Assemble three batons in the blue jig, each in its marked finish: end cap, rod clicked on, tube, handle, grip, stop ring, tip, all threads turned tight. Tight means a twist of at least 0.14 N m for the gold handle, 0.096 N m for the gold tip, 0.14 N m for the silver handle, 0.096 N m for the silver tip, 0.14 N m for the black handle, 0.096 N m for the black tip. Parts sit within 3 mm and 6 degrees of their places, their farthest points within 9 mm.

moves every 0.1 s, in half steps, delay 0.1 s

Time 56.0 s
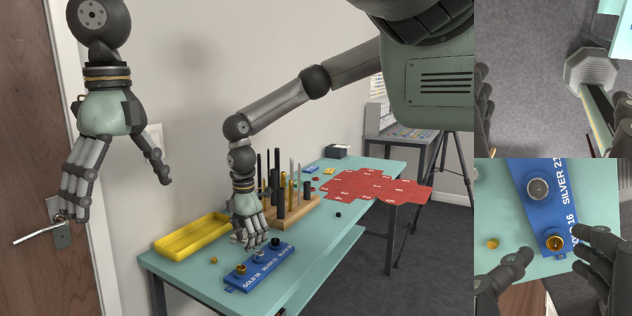C515 R502612443500600500564500423042t500470645i523529647m500530647r477529647e557507481 L455540357500600499562501578126t500576645i523426647m500426647r477426647e481456290

R510520504
R503514500
hold
hold
hold
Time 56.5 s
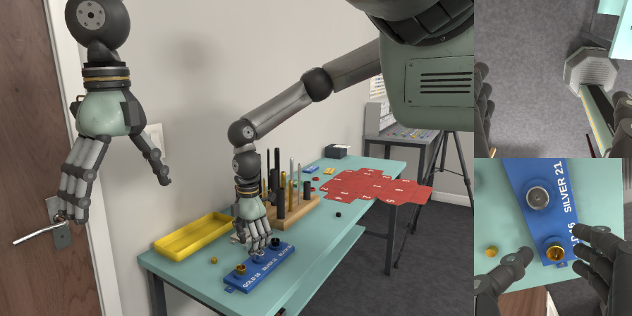C515 R503615444500600500564500423042t500470645i523529647m500530647r477529647e558509481 L455540356500600499562501578126t500576645i523426647m500426647r477426647e481456290

B500499501
B500492508
B502479522
B503465537
B505453549
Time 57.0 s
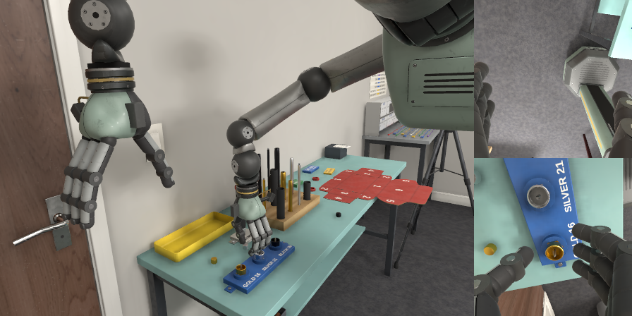C515 R502615444500600500569500427042t500470645i523529647m500530647r477529647e556509485 L460540353500600500557500582126t500576645i523426647m500426647r477426647e491456290

B505445556
B506441559
B506442559
B506448555
B505459545
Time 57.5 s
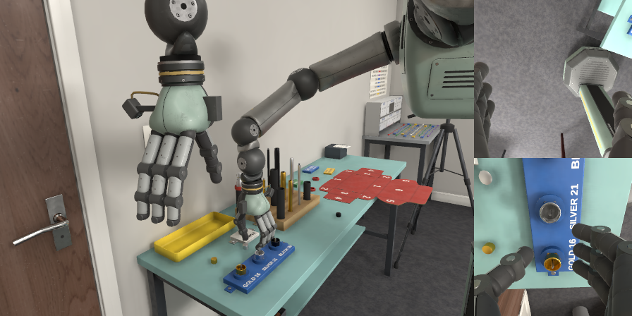C515 R506615450500600499583500444042t500470645i523529647m500530647r477529647e548509500 L485539353500600499538501592126t500576645i523426647m500426647r477426647e527456295

B503471532
B501485517
hold
hold
hold
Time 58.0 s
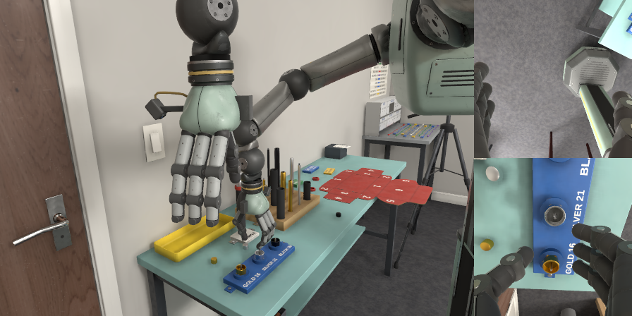C515 R506615449500600500586500449042t500470645i523529647m500530647r477529647e545509503 L490540351500600499533501595126t500576645i523426647m500426647r477426647e537456297

hold
hold
R504496507i500499500m500499500r500499500
R506484506t500503501i500496500m500495500r500496500
R509470508t500504501i500494500m500494500r500494500
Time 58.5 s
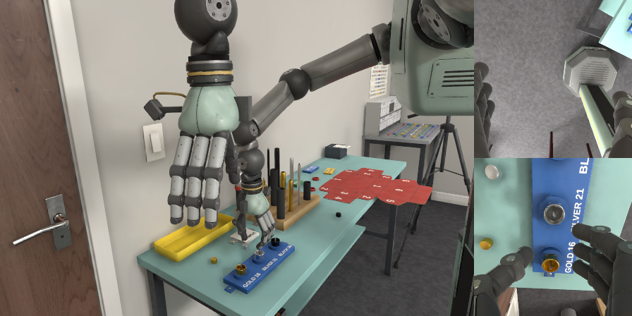C515 R506614450500600500586500449041t500470645i523528647m500528647r477528647e545508504 L490540352500600499533501594126t500576645i523426647m500426647r477426647e537456298

R517450525t500504501i500494500m500494500r500494500
R531436548t500505500i500495500m500495500r500495500
R547426577t500503499i500498499m500498499r500498499e520436590 L504498501
R559424600t500507498i500496499m500496499r500496499e533422603
R562428611t500502500i500499500m500499500r500499500e546420602
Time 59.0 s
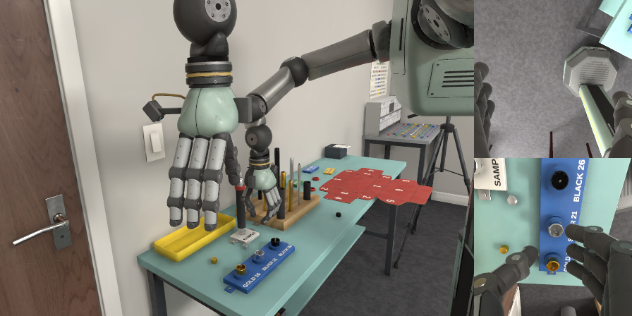C515 R515597466499600500586500449028t500476645i523521646m500522646r477521646e551495524 L490540351500600499533501595126t500576645i523426647m500426647r477426647e537456297

R563432618t500504499i500498500m500498500r500498500e563430601
R560438621t500500501i500501500m500500501r500501500e580444598
R556442623i500501500r500501500e591452593
R547444626m500501500e600456581 Le496500504
R542444628e602456570
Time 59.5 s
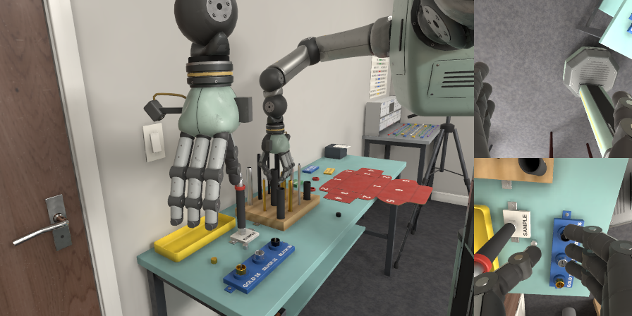C515 R530580499500600500586500449025t500478645i523521646m500521647r477521646e574479551 L490540351500600499533501595126t500576645i523426647m500426647r477426647e537457297

R531446631e595448552
R523454633e591458542
R514450634e584470532
R507452636e568478522
R499460637e547474512
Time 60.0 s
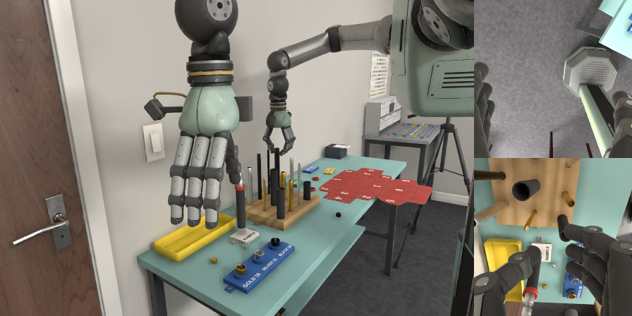C515 R534566536500600499586500449026t500478645i523521646m500521647r477521646e599469563 L490540351500600499533501595126t500576645i523426647m500426647r477426647e537457297

R494466634500500500500e524476504
R490472633e504480499
R487484625
R487502602
R491518575
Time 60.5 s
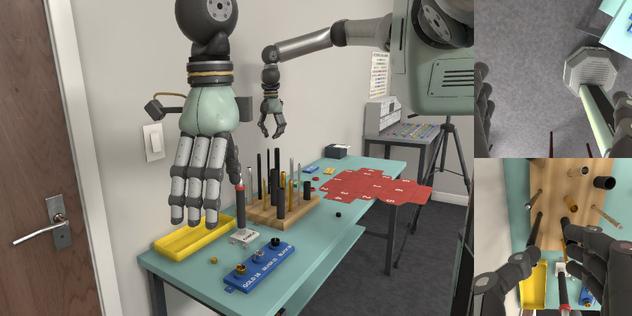C515 R531561571500600499586500449026t500478645i523521646m500521647r477521646e601466563 L490540351500600499533501595126t500576645i523426647m500426647r477426647e537457297

R496524544
R497520520
R501512504
hold
hold
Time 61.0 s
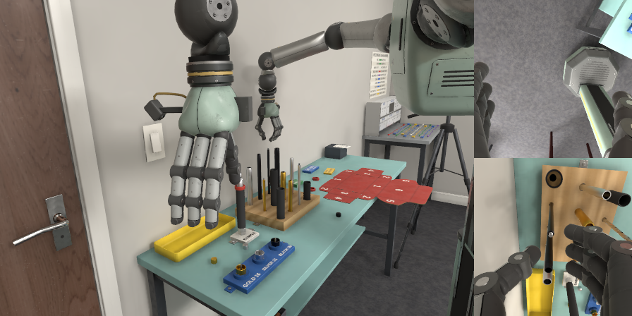C515 R530566577500600500586500449026t500478645i523521646m500521647r477521646e598468562 L490540351500600499533501595126t500576645i523426647m500426647r477426647e537457297

hold
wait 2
R500498497
R500498494
hold
hold
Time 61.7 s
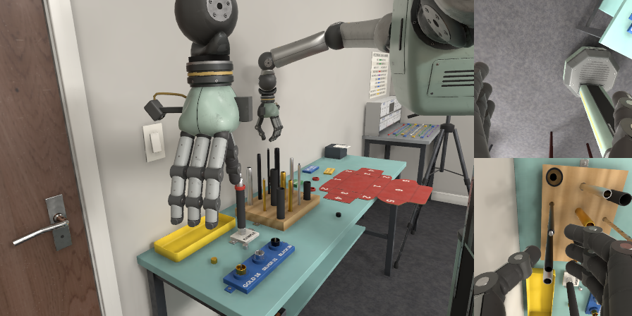C515 R530566577500600500586500449026t500478645i523521646m500521647r477521646e598468562 L490540351500600499533501595126t500576645i523426647m500426647r477426647e537457297

hold
R503506500
R503514500
R503524503
R503534503
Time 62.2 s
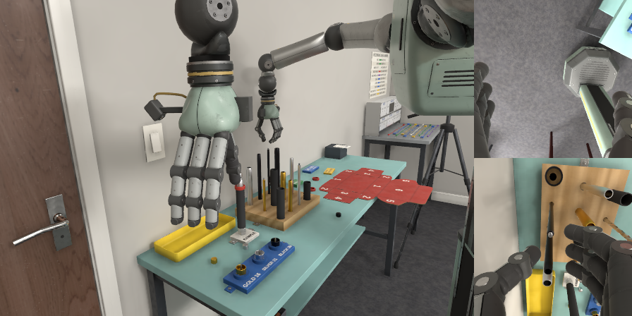C515 R530570577500600500586500449026t500478645i523521646m500521647r477521646e597469562 L490540351500600499533501595126t500576645i523426647m500426647r477426647e537457297

R501542501
R503546500
R503544500
R503538500
R501528499
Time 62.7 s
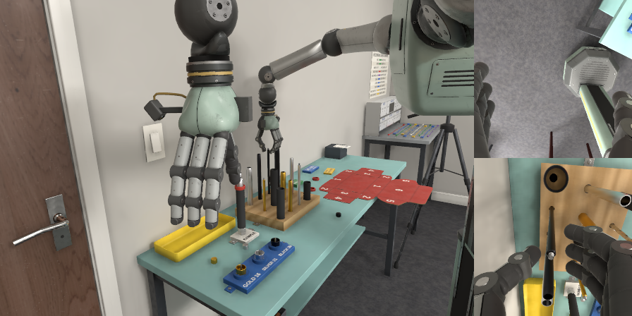C515 R530581578500600500586500449026t500478645i523521646m500521647r477521646e595474561 L490540351500600499533501595126t500576645i523426647m500426647r477426647e537457297

R501516499
R501506499
hold
hold
Rt500509500m500492500
Rm500483495
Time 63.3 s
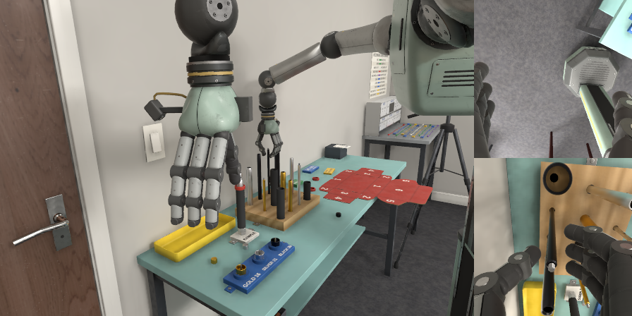C515 R529583578500600500586500449023t500479645i523521646m500520647r477521646e594476561 L490540351500600499533501595126t500576645i523426647m500426647r477426647e537457297

Rm500483494
Rm500485494
Rt500504499m500484494
Rt500507498m500484493
Rt500511497m500483492
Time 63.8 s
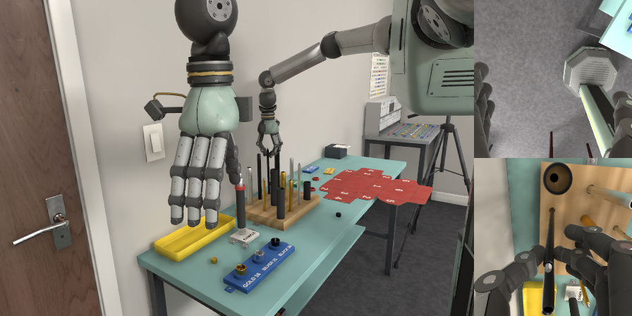C515 R529583578500600500586500449005t500483646i523521646m500506643r477521646e594476561 L490540351500600499533501595126t500576645i523426647m500426647r477426647e537457297

Rt500514495
Rt500517493
Rt500520491
hold
hold
R504486499
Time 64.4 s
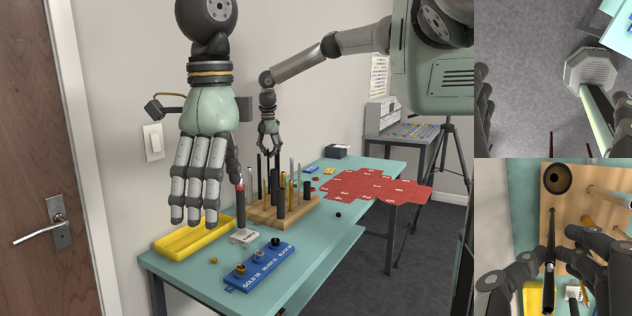C515 R529583578500600500586500449004t500486645i523521646m500508644r477521646e594476561 L490540351500600499533501595126t500576645i523426647m500426647r477426647e537457297

R503472497
R501446496
R501422493e510462501
R503398486e511454500
R501384476e513452499
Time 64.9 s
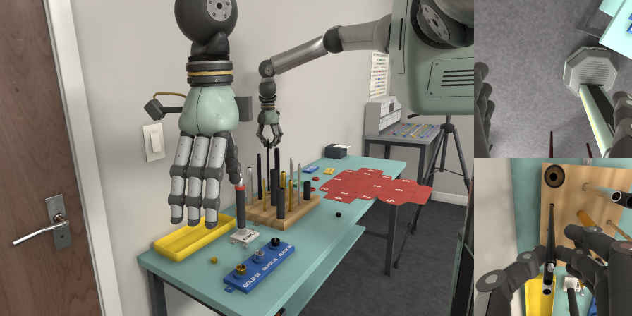C515 R530564576500600500586500449004t500486645i523521646m500508644r477521646e598468562 L490540352500600499533501595126t500576645i523426647m500426647r477426647e537456297

R500382463e511456497
R498384451e506444491
R497396432499500499500e498430484
R497410415e493428479
R497428398e489438477
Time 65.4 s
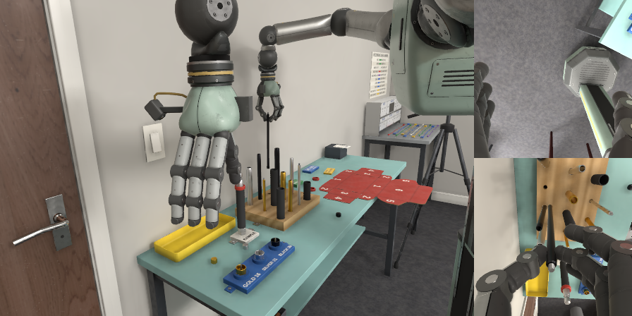C515 R529538561499600500586500449004t500486645i523521646m500508644r477521646e602452560 L490540352500600499533501595126t500576645i523426647m500426647r477426647e537456297

R495450388e481448476
R494470381e473458476
R494486378e464470476
R494500376e456482476
R495510377e446490475
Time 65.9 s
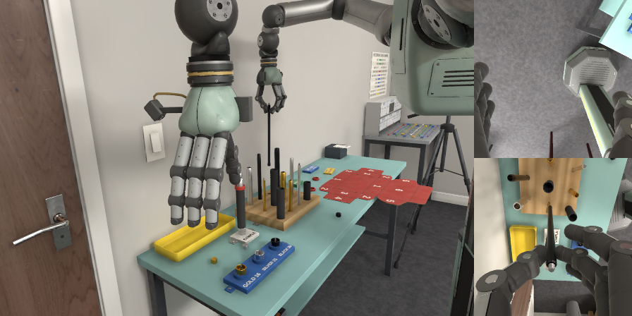C515 R527531528500600500586500449004t500486645i523521646m500508644r477521646e595442554 L490540351500600499533501595126t500576645i523426647m500426647r477426647e537457297

R495518380e439494471
R494524381e433498465 L503498500
R494532381e425504459
R495536385e422508454
R496546390
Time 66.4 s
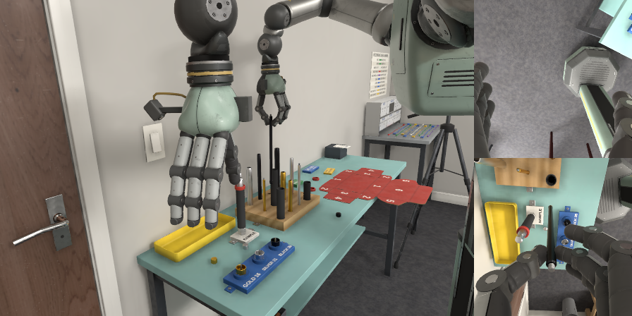C515 R525539495500600500586500449004t500486645i523521646m500508644r477521646e576441543 L490540351500600499533501595126t500576645i523426647m500426647r477426647e537456297

R497558395
R495570411
R497576432
R500572458
R503562477
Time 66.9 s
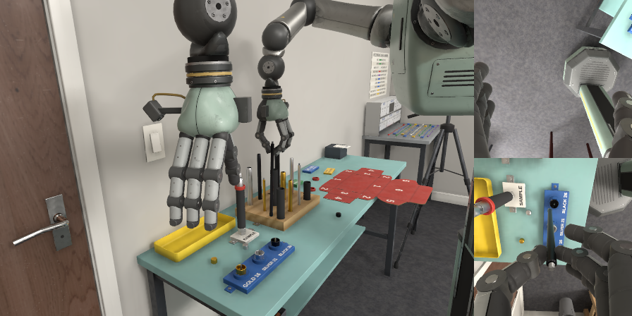C515 R523559473501600499586499449004t500486645i523521646m500508645r477521646e557452531 L490540351500600499533501595126t500576645i523426647m500426647r477426647e537456297

R503544491
R504526499501500501500
R504510501
hold
hold
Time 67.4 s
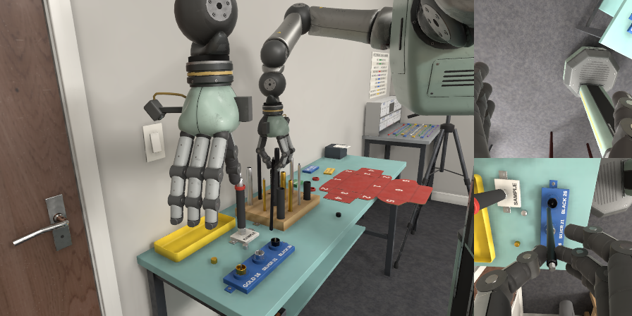C515 R524566471500600500586500449004t500486645i523521646m500508645r477521646e554457529 L490540351500600499533501595126t500576645i523426647m500426647r477426647e537456297

hold
hold
hold
R503498503
R504498504
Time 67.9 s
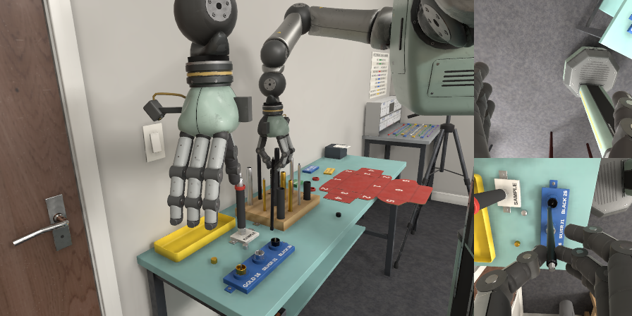C515 R524566471500600499586500449004t500486645i523521646m500508645r477521646e554457529 L490540351500600499533501595126t500576645i523426647m500426647r477426647e537456297

hold
hold
hold
R503500500
R504502501
